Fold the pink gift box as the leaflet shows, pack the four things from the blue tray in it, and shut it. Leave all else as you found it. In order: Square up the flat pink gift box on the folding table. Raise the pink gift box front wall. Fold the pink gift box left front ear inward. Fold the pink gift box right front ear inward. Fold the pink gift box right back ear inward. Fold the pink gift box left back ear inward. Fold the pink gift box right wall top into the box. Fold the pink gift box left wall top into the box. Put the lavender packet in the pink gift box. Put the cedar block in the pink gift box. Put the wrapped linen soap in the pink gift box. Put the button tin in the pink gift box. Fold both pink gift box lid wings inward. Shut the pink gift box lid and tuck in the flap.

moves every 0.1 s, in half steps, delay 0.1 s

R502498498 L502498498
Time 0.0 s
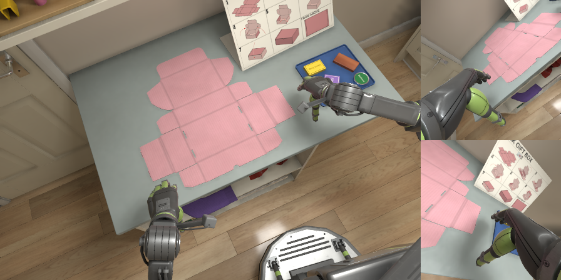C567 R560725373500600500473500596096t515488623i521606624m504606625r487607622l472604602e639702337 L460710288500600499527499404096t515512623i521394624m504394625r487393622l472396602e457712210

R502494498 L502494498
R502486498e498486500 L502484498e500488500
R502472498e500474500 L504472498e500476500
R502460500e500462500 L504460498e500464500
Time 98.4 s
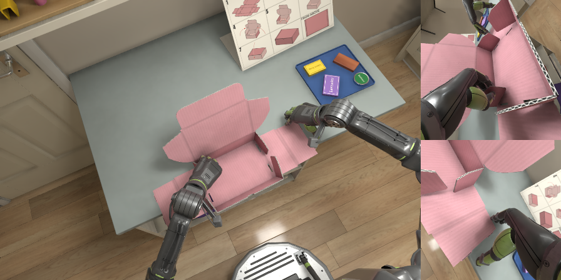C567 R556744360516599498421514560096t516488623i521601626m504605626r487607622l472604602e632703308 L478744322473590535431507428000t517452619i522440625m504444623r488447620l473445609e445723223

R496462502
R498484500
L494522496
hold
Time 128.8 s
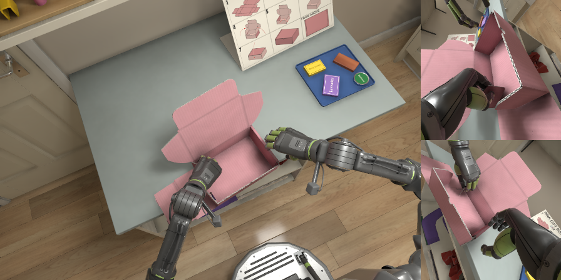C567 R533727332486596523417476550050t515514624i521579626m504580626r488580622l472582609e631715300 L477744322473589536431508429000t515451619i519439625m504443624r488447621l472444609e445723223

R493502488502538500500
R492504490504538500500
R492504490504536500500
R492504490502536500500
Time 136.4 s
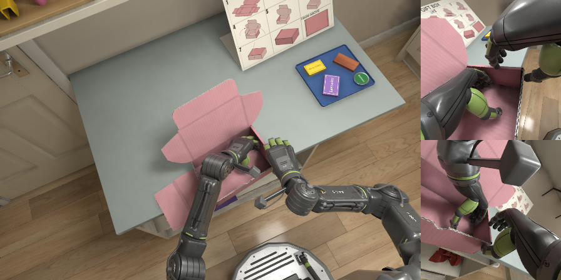C567 R529733329499593537468465588050t515514624i521580626m504580626r488580622l472582609e607730294 L516748335531595494466505406064t515493624i521415626m504414625r488413621l473411609e466724248

L510502510
L510504508i501495500
Rt501504500 Li502493500
Ri503491500 Li502491500
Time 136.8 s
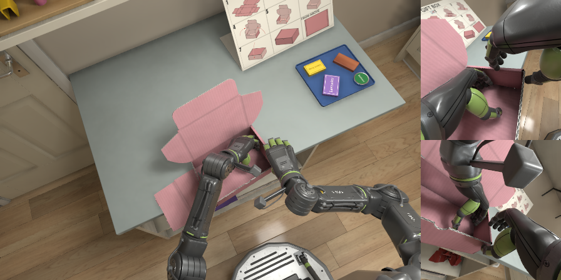C567 R529733329499593537468465588050t515514625i521580626m504580626r488580622l472582609e607730294 L516748335531595495467506406062t515493624i520418625m504414625r488413621l473411609e466724248

Ri503491499 Li502491500
Li502490500
Li503489499
R500540502 L508508506i503489499
R500542500i503490500 L508510506i503488499
R500544500 L508514506i503487499
R498544500 Li503487499
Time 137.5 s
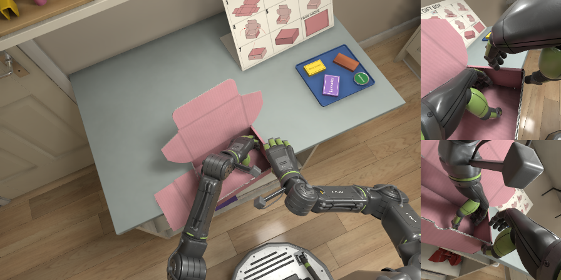C567 R529733329500593537468465588050t515515625i521581625m504580626r488580622l472582609e607730294 L516748335531595495467506406062t515493624i521417626m504414625r488413621l473411609e466724248

hold
Ri503487501 Li503489498
Rt501500499i499499500 L506504506i502492499
Ri498507500m502496503 Li502493499
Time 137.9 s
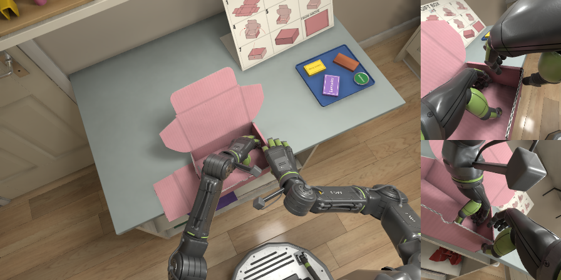C567 R528735329500593536468466588044t515517625i524571625m502582622r488580622l472582609e607730294 L517750336531595495466506406065t515493624i522411625m504414625r488413621l473411609e467724248

R504524500t501496500i498510500m502499504r500503500l500503500 L504504504
R504514500t500495500i499507500 L504508504i502494499
R502502502m503498504r500502500 L504510504i501495500
R502494502492500498500t499498500
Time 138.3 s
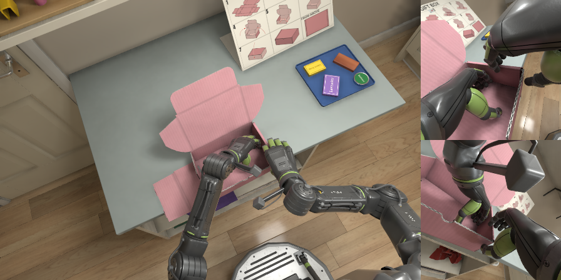C567 R529734329502594535467468589053t516513624i521581625m503583624r488582622l472585609e606730295 L517750336531595495466506406066t515493624i522411625m504414625r488413621l473411609e467724248

R504486500494506500500 Li501495500
R506480498496512500500 Li500496500r499499500
R504480496498512500500
R502488496m499500499 Li500498500
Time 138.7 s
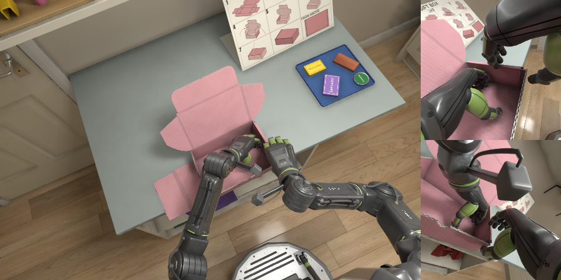C567 R530731329504595532472470591054t515512624i521581625m505581627r488582622l472585609e602730295 L517750337531595494466506406066t515493624i522410625m504414625r488413621l473411609e467724249

Lr499499501
R502498498 Li500499500
Rm499501499 Lt499501500i500501500
L500508496
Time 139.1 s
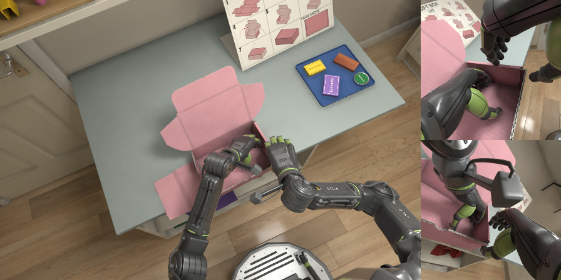C567 R530730329504595532473471592054t515512624i521581625m504581626r488582622l472585609e601730296 L517750337531595495466506406065t515492624i521410626m504414625r488413622l473411609e467724248

Li500501499
R502500498 Li500501499
Li500502500
R502498498
Lt499501500
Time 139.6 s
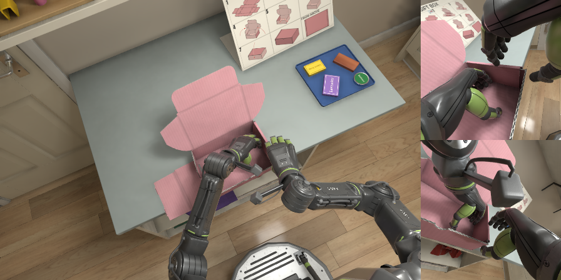C567 R530730329504595532473471592055t515512624i521581625m504582625r488582622l472585609e602730295 L517750337531595495466506406064t515492624i521413625m504414625r487413622l473411609e467724248

hold
Lt499502500
R504502504500502500500
R506506510
R501506512
R495504512
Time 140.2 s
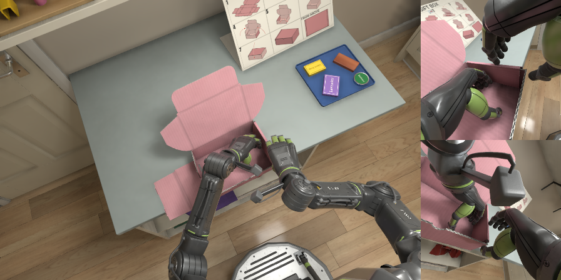C567 R531731331505595531474471592055t515512624i521581625m504582625r488582622l472585609e603730295 L517750337531595495466506406064t515493624i521413625m504414625r487413622l473411609e467724248

R496506508
R498510504
R498514502500500498500 Lr500499500
R498520502496500498500
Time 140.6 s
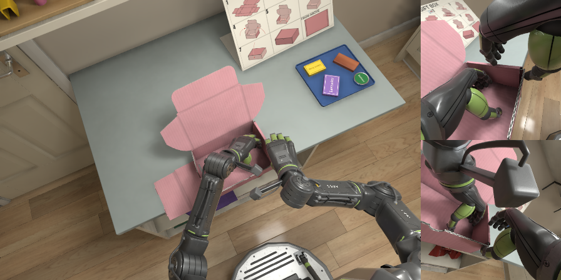C567 R530732332504595532474470592056t514511624i521581625m504582625r488582622l472585609e603730295 L517750337531595495466506406064t515493624i521413625m504414625r487413622l473411609e467724248

R500526504492500496500t501502501i500501501 L500506498
R500530506490500496500 L500502498t500503501
R500536508488500493500i501502501
R502542508t502502500e506500500 Lt501500500r500501500
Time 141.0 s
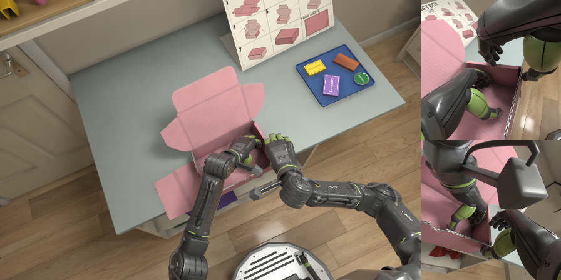C567 R529733332504595531474471592055t514511625i519580625m504582625r488582622l472585609e602730295 L518750336530595494466505406066t514495625i521413625m504414625r487412622l473411609e467724248

R502542508t502502500 Lt501498499
Ri503503502
Lt501492500i500506500m501502500
Rt501502499 Lt500500501i500501500m500499500
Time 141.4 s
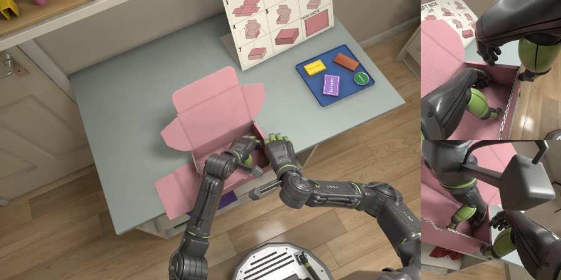C567 R529733332504595532474470592054t515512625i519580624m504582625r488582622l472585609e603729296 L517750335530595494466505406064t515493624i521413625m504414625r487412622l473411609e467724249

Ri504504502 Lt500502500i500499500m500499500r500501500
Ri503500502
Ri502496502
Rt501506500i501498501m500499500r500497500l500497500
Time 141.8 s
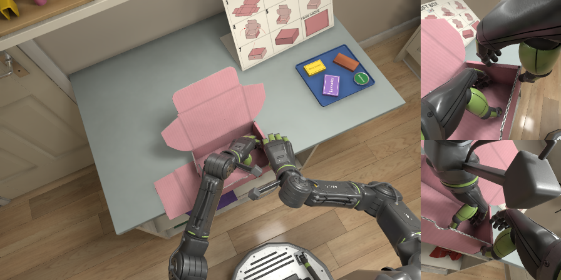C567 R529734333504595532473470592058t515512624i521588626m504582625r488582622l472585609e603729296 L517750336531595494466505406064t515493625i521414625m504413625r487413622l473411609e467724249

R508520502t501516499i500492500m500496500 L490486498
R510504498490502494500t502527496i499485499m501493499 L474464489
R508484494494502498500t502530493i499479499m501492499 L461444478
R507466488498500500500t502521495i499482499m500496499 L454432466
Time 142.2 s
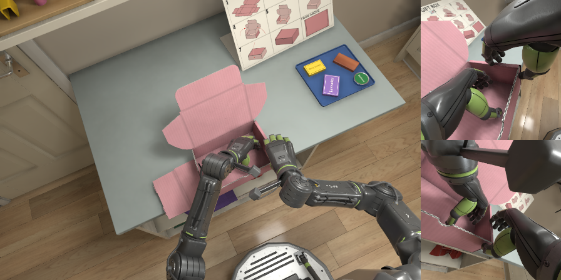C567 R530733332505595531473472592042t515524624i521587626m504577625r488580622l473582609e603729296 L514745334530595494466505406065t515493624i521414625m504413625r487413622l473411609e462723247

R504464490500490500500t503528488i500477495m500488497r500498500l500498500 L448424456
R504470496498478498500t503523489i500480495m500485497r500489500l500489500 L444422451502500500500
R502480504496468498500t498480507i500500502m500498502r500493500l500493500 L443432445508500500500
R500490510496464500500i500506503m500504503r500493500l500493500 L439446435514500501500
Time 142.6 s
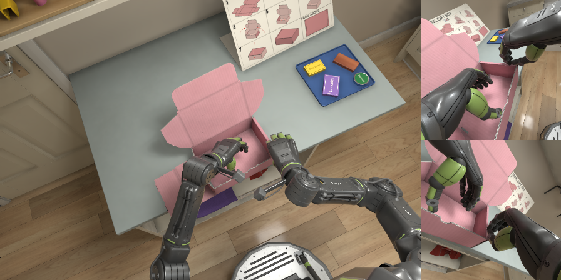C567 R531727332502595530463473589000t518554614i521562623m504563622r488573622l473575609e606727298 L502730325530595496466507406065t515493624i521414625m504413625r487413622l473411609e452720241

R499494514496462500500m500505502 L440462423522498501500
R499494514496462498500 L440474417530498501500
R499494512496462498500r500499500e545472514 L438480411534498502500
R499494512496464498500 L438482411536498502500
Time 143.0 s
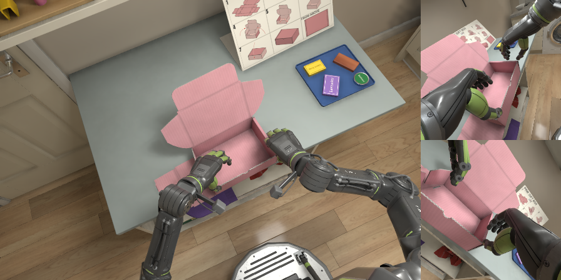C567 R530726334496596527439476576026t515526624i521567625m504568625r488569622l473571609e616722301 L488722309529595514467524409065t515493624i521414625m504413625r487413622l473411609e441722217

R501494512496464498500 L440486411536498504500
R499494514496462500500 L442492411534496504500
R499496514496466500500 L452502418530498501500
R501496512496470498500 L462516424526500501500
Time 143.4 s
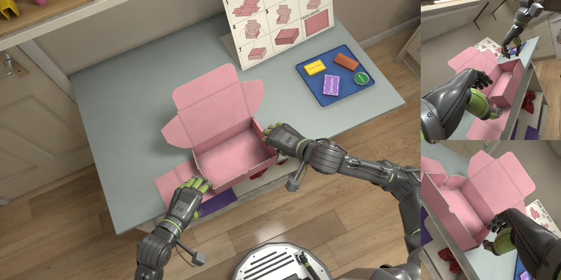C567 R529725337490597522420479557027t515526624i521567625m504568625r488569622l473571609e622717303 L475719291527588539469547417065t515493624i521414625m504413625r487413622l473411609e438718182

R500496510496470498500 L467530430524498501500e562504381
R499496512496468498500 L471550429522498501500e593526390
R499498512496464498500 L476566423520498501500e613528401
R497498512496464496500 L478574421520496503500
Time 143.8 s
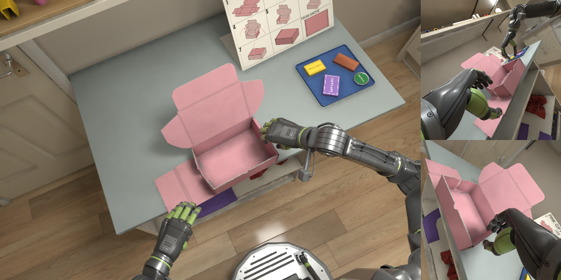C567 R529725340488598517409482537027t515526624i521567625m504568625r488569622l473571609e625712306 L469727276526580555469560427065t515493624i521414625m504413625r487413622l473411609e455720158

R496500510496464496500 L479580427518496503500
R494502508496462494500 L479588437520498501500
R494502510496462494500 L478594453522498501500
R494500510496464494500 L479600483524498501500
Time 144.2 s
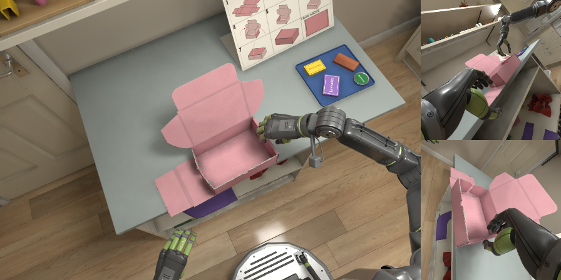C567 R528725342488599511401487510027t515526624i521567625m504568625r488569622l473571609e621708310 L464743262523571567469570436065t515493624i521414625m504413625r487413622l473411609e480727151

R494502510496464494500 L477602511526498501500
R492504508496462492500 L478598535526498501500
R492504508496462492500 L480592547524498501500
R492502510498464494500 L481588553524498501500
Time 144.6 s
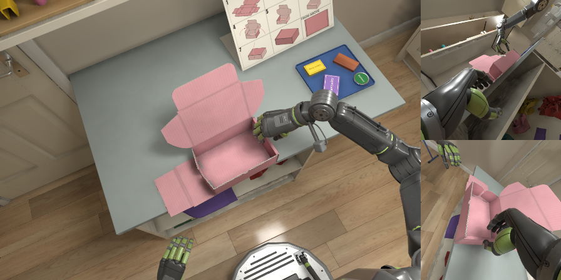C567 R526726343491599505402492483027t515526624i521567625m504568625r488569622l473571609e614705314 L459764266521556580469581451065t515493624i521414625m504413625r487413622l473411609e487739168

R492500508498464494500 L484580547520498501500
R494500508498464492500 L493548528512498503500
R494502506496464492500
R494504504496464494500
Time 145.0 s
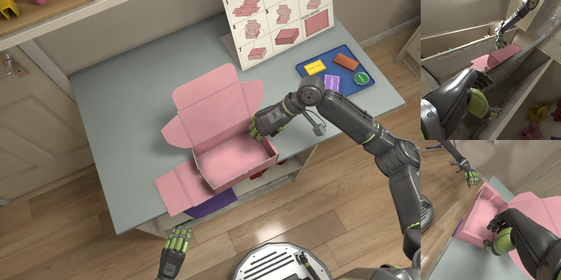C567 R524727346495600502410497457027t515526624i521567625m504568625r488569622l473571609e604701318 L456777275520546587469587461065t515493624i521414625m504413625r487413622l473411609e485744181

R494508504498466494500 L500498496498500500500
R496524504500476496500
R498540502500488498500
R502546500
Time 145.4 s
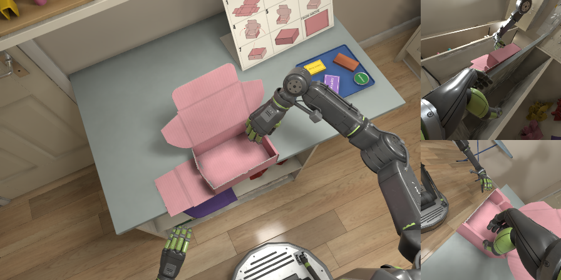C567 R523731347499600500421499439027t515526624i521567625m504568625r488569622l473571609e597700319 L456777274520546586469587461065t515493624i521414625m504413625r487413622l473411609e485744181

R502542498
R502526498
hold
hold
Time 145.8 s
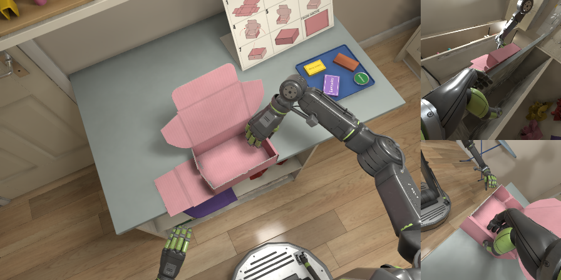C567 R523739347499600500421499438027t515526624i521567625m504568625r488569622l473571609e597702318 L456777274519546586469586460065t515493624i521414625m504413625r487413622l473411609e485744181

Rt500505500i500495500m500496500r500495500l500495500
hold
Ri500495500m500496500r500495500l500495500
Rt500498500i500495500m500496500r500495500l500495500
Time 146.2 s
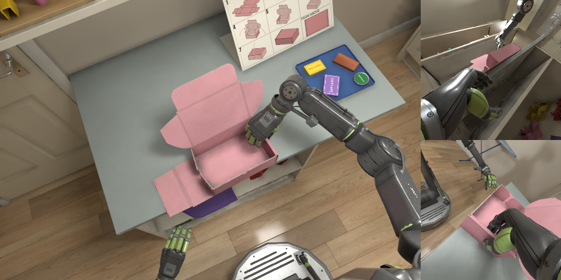C567 R523739347499600500421499438019t515530624i521563625m504564625r488564622l473566609e597702318 L456777274519546586469586460065t515493624i521414625m504413625r487413622l473411609e485744181

Ri500495500m500496500r500495500l500495500
Ri500495500m500496500r500495500l500495500
Ri500495500m500496500r500495500l500495500
Ri500494500m500496500r500495500l500495500
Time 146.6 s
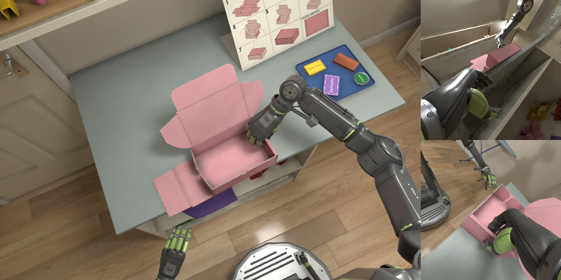C567 R523739347499600500421499438016t515527624i521556626m504559625r488557622l473559609e597702318 L456777274519546586469587460065t515493624i521414625m504413625r487413622l473411609e485744181

Ri500494500m500495500r500495500l500495500
Ri500497500m500495500r500495500l500495500
Ri500500499m500495500
Rt500503500i500497499m500501500r500495500l500495500
